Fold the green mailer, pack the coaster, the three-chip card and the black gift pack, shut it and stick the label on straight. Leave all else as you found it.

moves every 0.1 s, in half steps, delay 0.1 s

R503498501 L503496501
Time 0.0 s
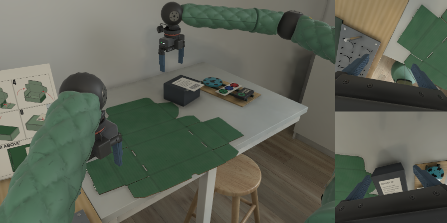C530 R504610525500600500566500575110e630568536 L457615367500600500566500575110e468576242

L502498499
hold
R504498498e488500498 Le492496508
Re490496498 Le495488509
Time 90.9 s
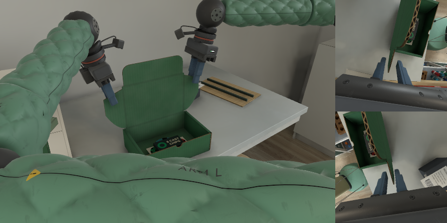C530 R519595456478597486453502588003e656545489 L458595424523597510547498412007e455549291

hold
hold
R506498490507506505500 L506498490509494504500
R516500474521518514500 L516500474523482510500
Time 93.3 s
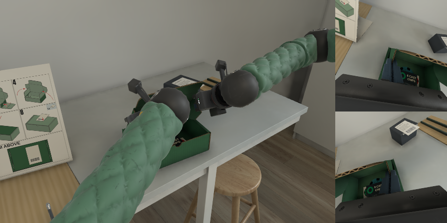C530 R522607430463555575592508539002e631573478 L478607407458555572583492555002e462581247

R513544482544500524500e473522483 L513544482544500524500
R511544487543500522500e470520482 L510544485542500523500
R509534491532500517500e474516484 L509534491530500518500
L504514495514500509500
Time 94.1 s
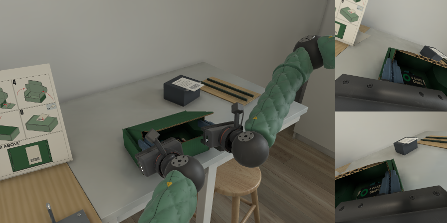C530 R524617427457523587590510542002e625576475 L480617403451523584585489552002e472598236

R502498499498500501540 L502498499500500500522
R502498499498500501540
R502498499500502500540
R502498499500500500540
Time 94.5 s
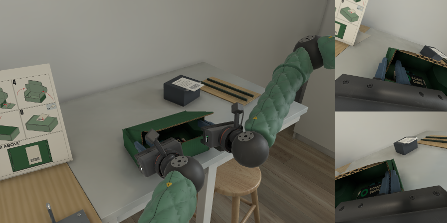C530 R524617427457523587590510542023e625577474 L480617403451523584585489552024e472598236

R502498499498500501540
R504498500498500501538
hold
R503496501
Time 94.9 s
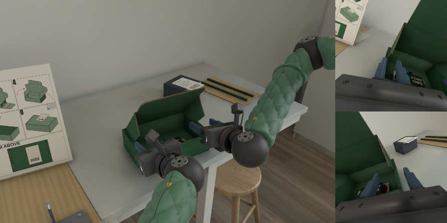C530 R524617427457523587590511542080e625577474 L480617403451523584585489552024e472598236

hold
hold
R504496491e511536490 L506496495
R509494482e534588478 L512492485
R514494479e546614467 L516490478
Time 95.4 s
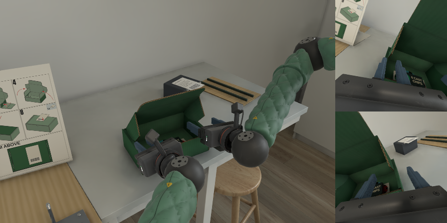C530 R524616426457523587590511542080e628586472 L480617402451523584585489552024e473597235

R517492477e539604463 L516490476
R526488480503498496500e534568475 L522484473497500499500
R545486487500492482500e543532496 L536472461487502498500
R566482506497486465500e561494522 L549456456478504496500
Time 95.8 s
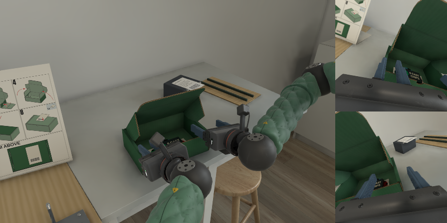C530 R529615421457525587590508543080e638601468 L484614396451525584585490552024e472593230

R587478531497478447500e588456546 L564436459464508492500
R590478550495474439500e599428559 L562424472453510488500
R576482555494476442500e589422553 L548420493450508483500e461448568
R552490552494474446500e573428540 L530422514452506482500e465470593
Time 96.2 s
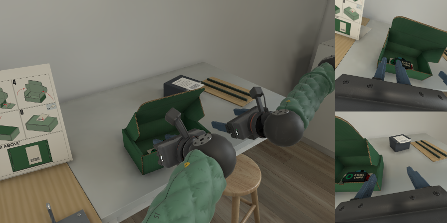C530 R546611429456545578578476558080e657588479 L496601388458551576587498549024e464579236

R523492549495464448500e569424536 L511420537453504480500
R502494546494454449500e562418533 L496418552457502478500
R485498549490448451500e552418527 L495428550465500480500
R477498551490446451500e539422522 L498444535472500485500
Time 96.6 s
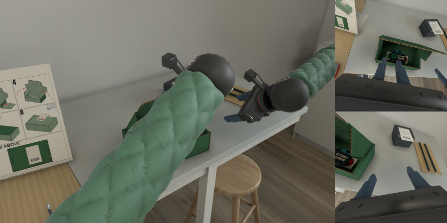C530 R549610439457565563543453577080e671570486 L497584397470578555588500547024e457570261

R475498547491446453500e523430517 L502470517
R473498548491444453500 L502488504496500497500
R471498549492444450500 L501496497
R469498548492446450500
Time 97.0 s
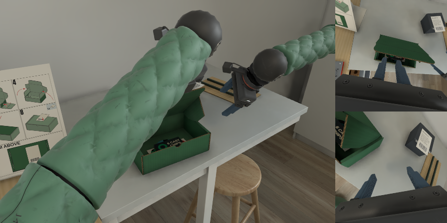C530 R544611451463583541489453587080e673556489 L497579400474584548588500547024e456567267

R466500543490446451500
R464500539491446453500
R454500529492444459500
R444502518492442468500
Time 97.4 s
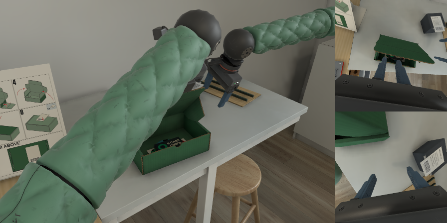C530 R535611460483596523440471575080e661547490 L497579401474584548588500547024e456567267

R426506505492438477500e408494488
R409508494491432482500e393496482
R395510485487428484500
R395512481487430484500
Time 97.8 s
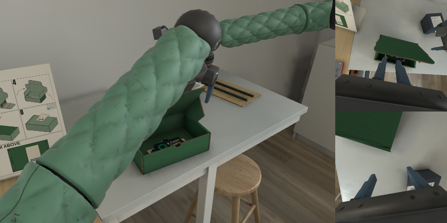C530 R514614461494600507405492531080e640546486 L497579400474584548588500547024e456568267

R401512471491432482500
R409514455492436477500
R423516439499446469500e343484429
R434516431506454463500e345478416
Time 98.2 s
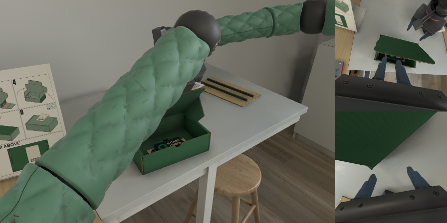C530 R493618451511599502402511485080e611545475 L497579400474584548588500547024e456567267

R452508439508466469500e373492422
R472508456507478478500e411504438
R490502481503488489500
R500496496
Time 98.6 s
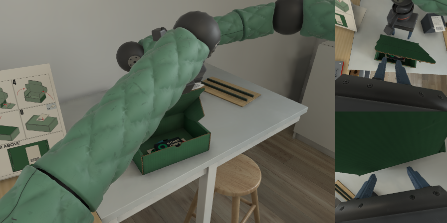C530 R485620442528596510410529467080e593542463 L497579400475584548588500547024e456567267

hold
hold
R502498495500502500530 L493498513501500502500
R503498492 L488500524504500503500
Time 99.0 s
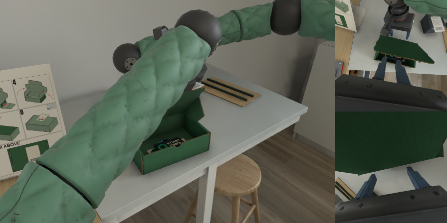C530 R486620442528596510410529467080e592543463 L497579401474584548588500547024e456567268

R507498492 L492504523
R511496490 L494510514
R508496494 L498510510
R504496495 L499510507
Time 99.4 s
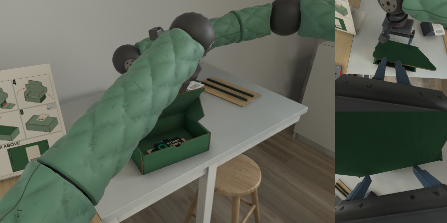C530 R486620440528596509410530468110e593543463 L494581405474583549588500547024e457569269

R504496495502502499500 L504510500504500503500
R504496495501504497500 L507514492506500503500
R503496496501504497500 L510520488507500505500
L509524486509500504500
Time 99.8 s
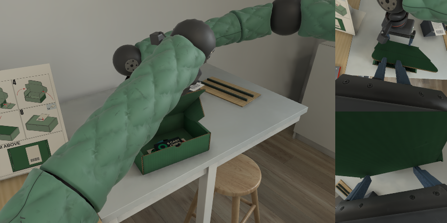C530 R487620439529595510410531471110e592543463 L495584404472581552588500547024e457571266

R504498498499502498500 L510528485509500504500
R504498495499504498500 L510534488510500506500
R504498495499506498500 L508540489513500507500
R505498493498506496500 L506546490515500508500
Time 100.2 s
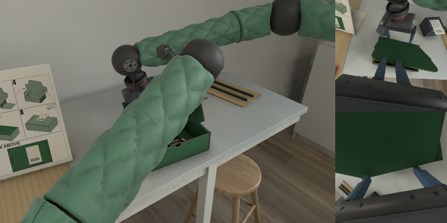C530 R487620439530595510409532475110e592543462 L498590399469575559588500547024e459575258

R506496490498508496500 L504552495516498510500
R507498487498508496500 L502556499515498508500
R507498487496506497500 L498554505513500507500
R508498489497506499500 L498550505508500507500
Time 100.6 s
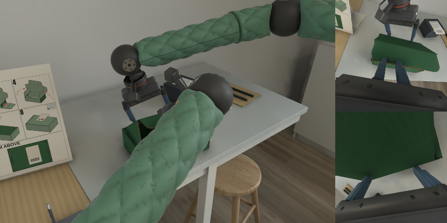C530 R487620438532594508407533482110e591544462 L498600398465567565588500547024e463583251

R507500492497504504500 L497546508e507522496
R505500493497504506500 L496542514503500501500
R506502495498504505500e499506498 L494540519
R506504495498504505500 L491540521
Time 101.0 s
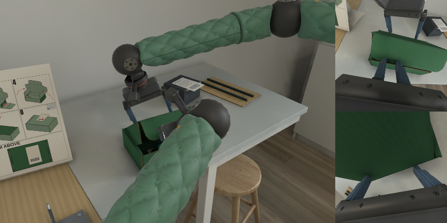C530 R487620438530595505406531484110e593544464 L497610400464565567588500547024e464588250

R506504495497504506500 L490536523
R506504495497504506500 L490530523
R504504495498502505500 L494518514
hold
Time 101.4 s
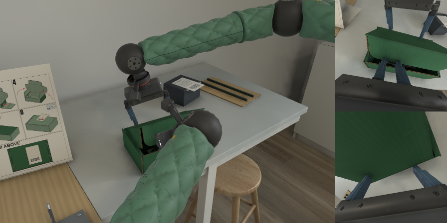C530 R488620437527596504405527487110e595544465 L495618405464565567588500547024e466591252

hold
R506506495498502510500 L504496495
R506510495496506518500 L506494490
R507510496498506517500 L511484483
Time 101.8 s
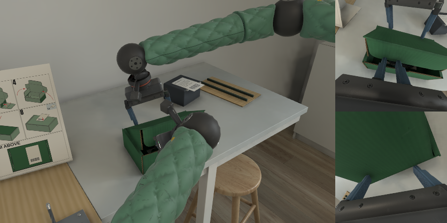C530 R488621437521598503403521489110e598545467 L495618403464565567588500547024e466591252

R505510497499502512500 L516472476
R504510495498500510500 L520462465e494478480
R505510497497500511500 L525456457e492472477
R505510497498500510500 L523462463
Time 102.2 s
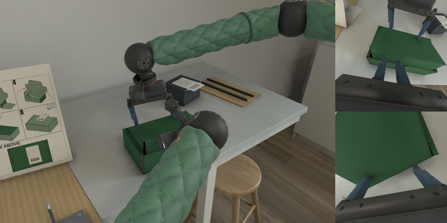C530 R488621437515599501402515490110e601546469 L499611396464564568588500547024e465587247

R504508498500500509500 L517472473
R504512498 L509484486
R504514500
R504518500
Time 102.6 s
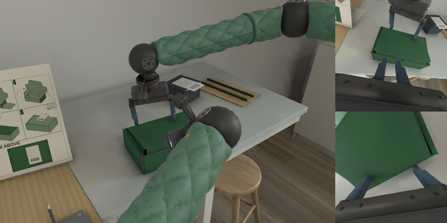C530 R488623436511599502401512491110e603547470 L501608392464564567588500547024e464585244

R503518501
hold
hold
hold
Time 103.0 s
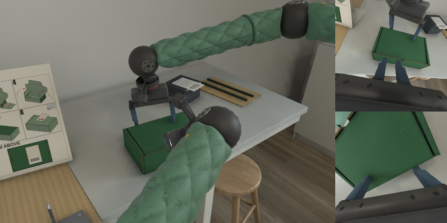C530 R488624436513599502401513491110e602548469 L501608392464564567588500547024e464585244

hold
R502510499
L505496502
hold
L503498501
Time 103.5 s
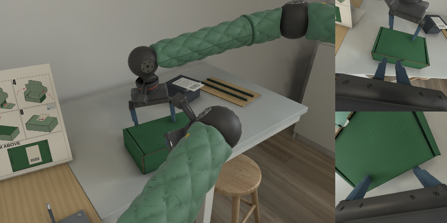C530 R488624436513599502401513491110e602548469 L501608392464564567588500547024e464585245

hold
hold
R502486499 L525494514496502509500
R503460501497498506500 L554490530492504520500
R505430506497490508500e509472509 L583486547489506531500e500534629
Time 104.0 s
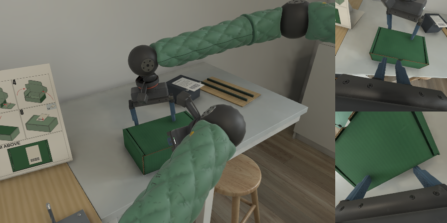C530 R488620437512599501401512490110e603546470 L507607396461564566589508546024e464589254

R514414509497480508500e515462510 L600484556484508538500e505532660
R520408512497466511500e527464517 L610482559484510542500e518526680
R525416514496456514500e535472520 L611484561484508542500e525516681
R523430513497460511500 L611484561484508542500e538504683
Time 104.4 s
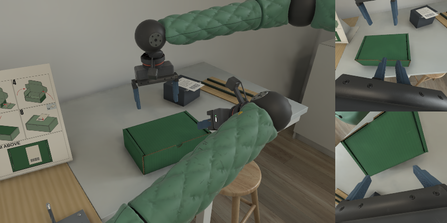C530 R492602439504600501406504466110e611537475 L529604409446557562584539537024e468594292

R517448511497470508500 L609484560483510541500e546492673
R509470504497484504500 L576488541488506529500e536488621
L541492522494502514500
L518496509497502508500
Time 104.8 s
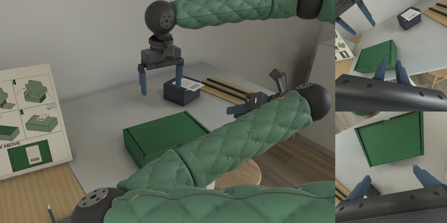C530 R494595441500600499412500453110e615534477 L546602418437549560575560529024e475592320

L515496508497502508500
L515496508497502506500
L519496510497502506500
L519496510497502508500
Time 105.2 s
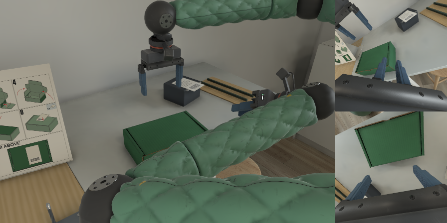C530 R494595441500600500411500453110e615534477 L550602421435547560571565526024e478591326

L519496510497502508500
L519496510497502506500
R501496497 L519494510497502506500e508488523
L523494513498502505500e496440543
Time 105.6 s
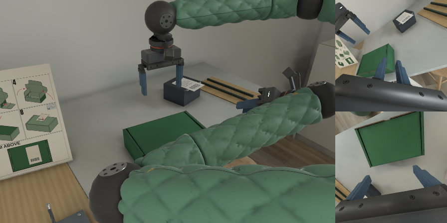C530 R494595441500600500411500453110e615534477 L553601424434545560568569523024e480589332

L522496511499502507500e487384561
L516496526494502514500e496364574
R502496499501498502500 L521500566487506527500e530398588
L518506599484508538500e548434588
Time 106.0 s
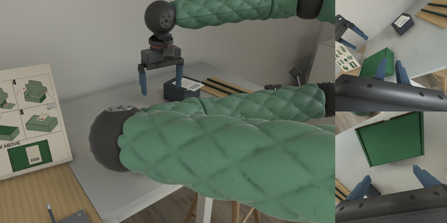C530 R494595441500600500412500453110e615534477 L558601432430539560559578518024e483564350

R502498499500500500500 L493512610485508535500e541448564
L466514611486508530500e526456541
L453514608488508529500e521462532
R499496494 L450516603490508528500e527468533
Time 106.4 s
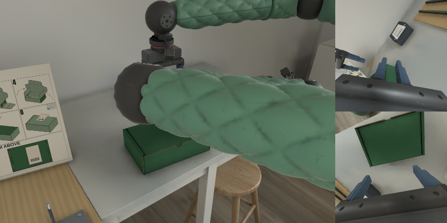C530 R494595441500600500412500453110e615534477 L551605460424525561535593506024e491553363

L451516605490508528500e527486529
L450516607489508526500e527502526
L453518604489508526500e535506531
L459516589490506523500e535500531
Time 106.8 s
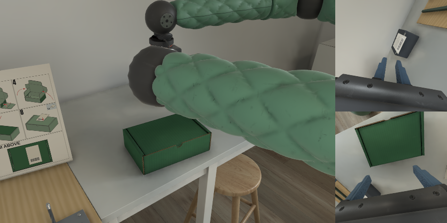C530 R494595441500600500412500453110e615534477 L542609481423515562518598498024e497550370

L468512569491506518500e529500525
L479504542495504512500
L489500517
hold
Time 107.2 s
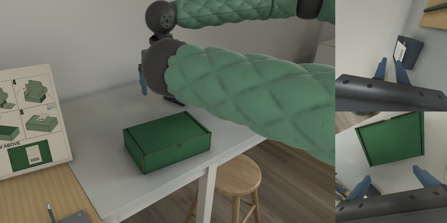C530 R494595441500600500412500453110e615534477 L537611492423510563507599493024e502548374

hold
hold
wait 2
R498498496 L499496494
hold
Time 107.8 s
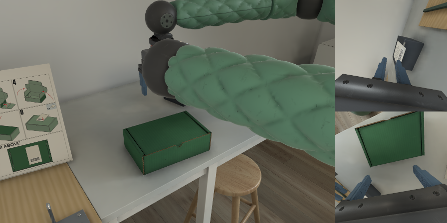C530 R494595441500600500412500453110e615534477 L537612492424510564508599493024e502549374

hold
hold
L499518498
L497538499
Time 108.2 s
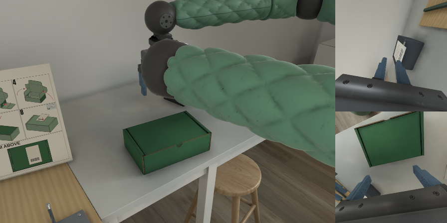C530 R494595441500600500412500453110e615534477 L536612491424510564508599493024e502550374

L491542505e514536506
L481532512e512526505
L475518518e508520503
L472504519e505514502
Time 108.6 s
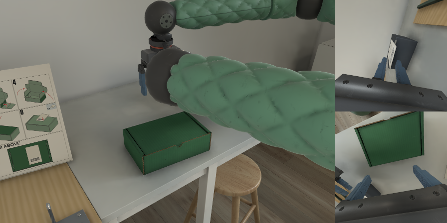C530 R494595441500600500412500453110e615534477 L533621494424510564508599493024e503554374

L475494518e506510503
L481496512e506512503
L489496506
hold
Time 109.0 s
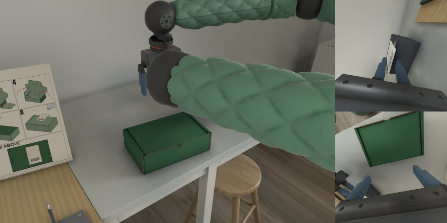C530 R494595441500600500412500453110e615534477 L529621498424510564508599493024e503554374

L501496497
hold
L501496497500500500476
hold
hold
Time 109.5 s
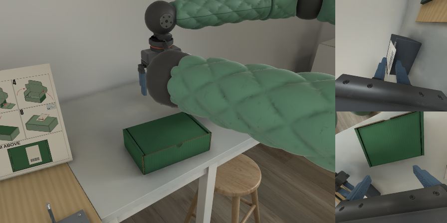C530 R494595441500600500412500453110e615534477 L528621498424511564508599493007e503554374

hold
hold
L503492494
L509482491
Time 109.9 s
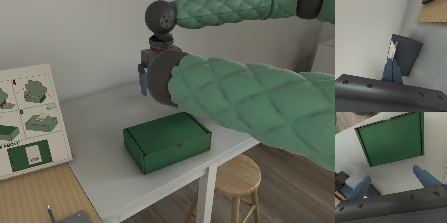C530 R494595441500600500412500453110e615534477 L528620498424510564508600493000e503554374

L521468480
L527458470
L537454454e491480496
L539456437e486480491
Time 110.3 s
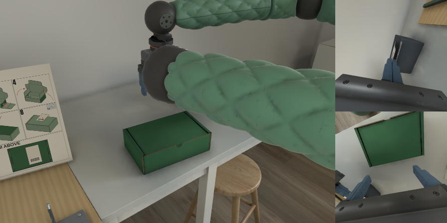C530 R494595441500600500412500453110e615534477 L534613491424511564508599493000e501549373

L537462411e473482478
L531468391e463490468
R500498496 L528474386e465492469
L525474385e468494469
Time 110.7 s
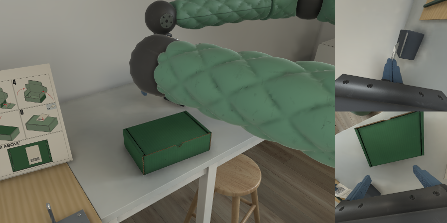C530 R494595441500600500412500453110e615534477 L541606473424511564508599493000e493544367

L520474383e466496466
L511478383501500502500e461492460
L484484384501508502500e446478440
L453490394500518500500e425468409
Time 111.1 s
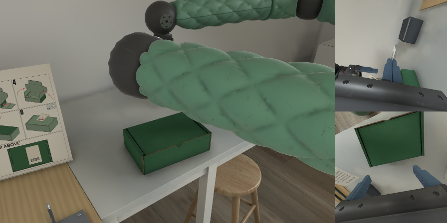C530 R494595441500600500412500453110e615534477 L543601445426510567507599493000e484540357

Re492508497 L423496409500526500500e414454383
L404502424500530500500e413444365
L395506438500530500500e424442359
L397506446500530500500
